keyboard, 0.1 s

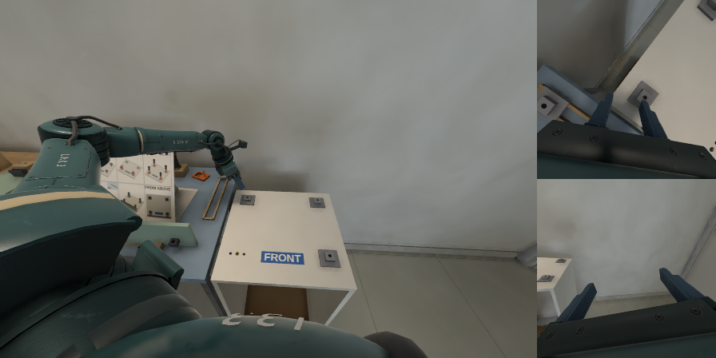R 475 268 -137, 33 12 94, 89 -38 -26, 110. L -114 461 548, 32 94 12, 37 0 -93, 46. Base. Head 33 39. Camera 1251, 0 63 78, 100 0 0

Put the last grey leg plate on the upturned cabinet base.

L> a9 r2 w10 q6
